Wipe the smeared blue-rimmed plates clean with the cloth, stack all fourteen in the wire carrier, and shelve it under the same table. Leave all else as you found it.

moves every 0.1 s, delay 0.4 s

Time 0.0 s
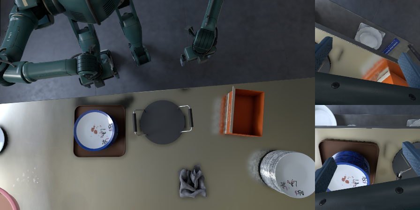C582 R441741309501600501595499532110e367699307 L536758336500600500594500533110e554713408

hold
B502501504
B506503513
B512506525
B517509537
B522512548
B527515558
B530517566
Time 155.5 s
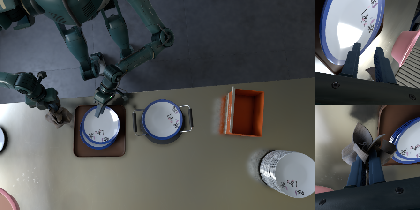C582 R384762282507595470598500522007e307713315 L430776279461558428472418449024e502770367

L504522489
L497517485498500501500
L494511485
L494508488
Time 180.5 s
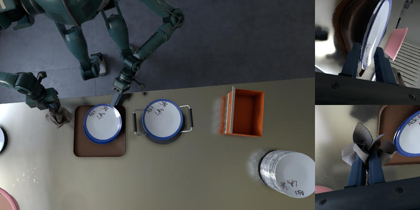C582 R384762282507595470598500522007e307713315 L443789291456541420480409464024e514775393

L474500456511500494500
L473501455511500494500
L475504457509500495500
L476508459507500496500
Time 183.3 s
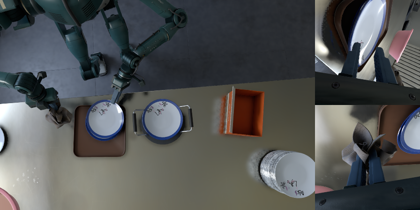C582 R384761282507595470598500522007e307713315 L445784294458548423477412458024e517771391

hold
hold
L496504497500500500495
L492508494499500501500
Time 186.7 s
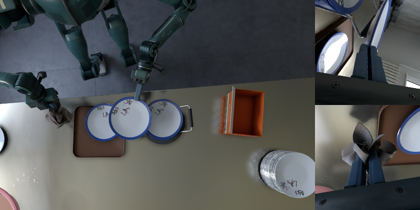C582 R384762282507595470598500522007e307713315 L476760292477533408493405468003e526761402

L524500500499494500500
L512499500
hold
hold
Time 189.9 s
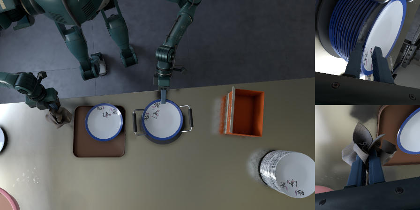C582 R384762282507595470598500522007e307713315 L501772293498566425497425434018e530753403

L493477513499501500500
L475481505497506500500
L458493498497510500500
L449500492497511501500
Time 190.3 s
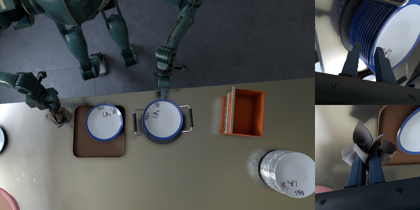C582 R384762282507595470598500522007e307713315 L502773299498580440497440420024e530750398

L447502488497511501500
L448502483498511500500
L451502477498511500500
L456502471498510500500
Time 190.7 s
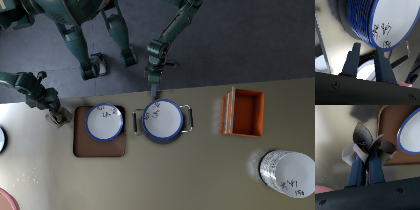C582 R384762282507595470598500522007e307713315 L488767300492577437489437423024e530750396

L459502467499509501500
L462501463499508501500
L463501462499508500500
L465501464499508500500
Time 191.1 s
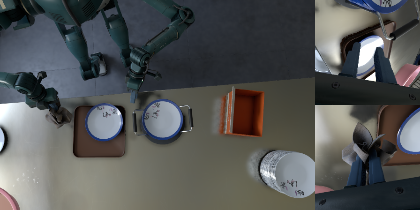C582 R384762282507595470598500522007e307713315 L466768292481575437477434428024e522755381

L468501466500507500500
L477501475500505500500
L485500484499504501500
L493500492499502501500
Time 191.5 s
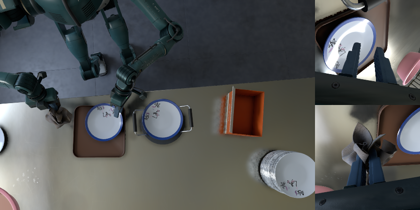C582 R384762282507595470598500522007e307713315 L450769275473575439469433432024e510756364

hold
hold
hold
hold
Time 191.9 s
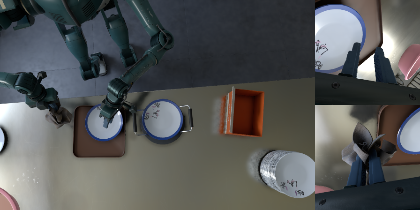C582 R384762282507595470598500522007e307713315 L440769266467574441464433435024e500754355

hold
L501500500
hold
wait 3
L501503506499500501521
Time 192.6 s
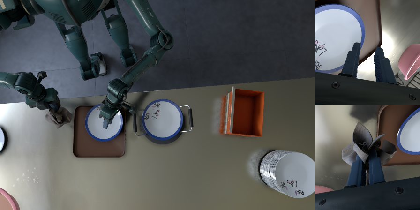C582 R384762282507595470598500522007e307713315 L440769265468574441464433435024e499754354

L503505514497500502500
L505508523495500503500
L506510531493500504500
L506512536492500504500
L506513539491500505500
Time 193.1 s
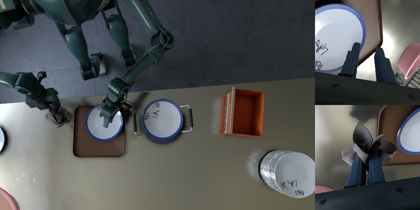C582 R384762282507595470598500522007e307713315 L441770266467573441464432436025e500755355

L507513539491500505500
L507514537491500505500
L504520526491500505500
L502524514492500505500
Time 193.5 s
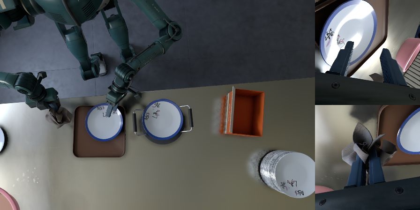C582 R384762282507595470598500522007e307713315 L443774279464565434468424443045e509763368

L501522505494500504500
L500517501496500502500
L500509499
hold
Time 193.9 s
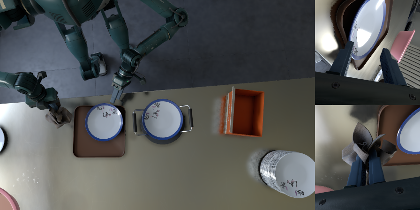C582 R384761282507595470598500522007e307713315 L445782295459551424475414456045e517770389

L500500500
hold
L499500499
L496502494501500500500
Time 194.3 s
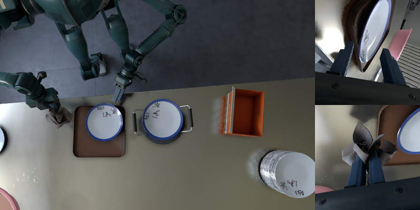C582 R384762282507595470598500522007e307713315 L445788296458546422478411460045e516774396

L493503488502500500500
L492503484502500499500
L491503484
L491502486
L493501488
L494500488
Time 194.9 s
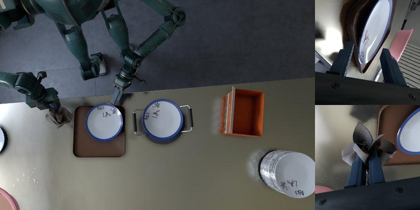C582 R384762282507595470598500522007e307713315 L444788293457547423478412459045e514775392

L493500487
L492500487
L492501488
L493501488
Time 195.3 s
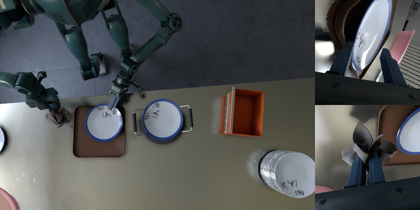C582 R384762282507595470598500522007e307713315 L440789287458548423477412458045e510776386

L493501487
L494501488499500500500
L495500490
L498501496499500501500
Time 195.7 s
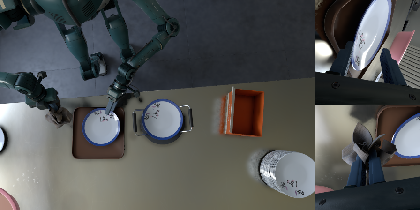C582 R384762282507595470598500522007e307713315 L437789282458548423477412458045e507776380

L501501502498500502500
L503502505498500501500
L503500505498500501500
hold
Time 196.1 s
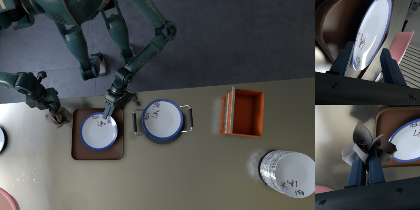C582 R384762282507595470598500522007e307713315 L435790277458548423477412459045e504776376

L501500501
hold
hold
L499504497502500499500
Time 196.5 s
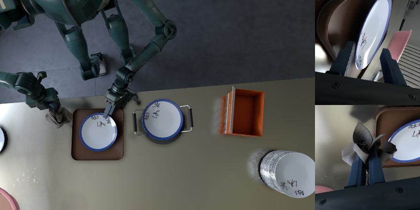C582 R384762282507595470598500522007e307713315 L435790278457544422479410461045e504778379

L497507493503500498500
L496506491500500500500
L496504492497500502500
L496502492494500503500
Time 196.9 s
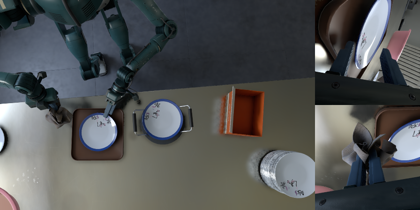C582 R384762282507595470598500522007e307713315 L436790278457545422479410461045e505778379

L496501492493500504477
L498503496497500502500
L500505501502500499500
hold
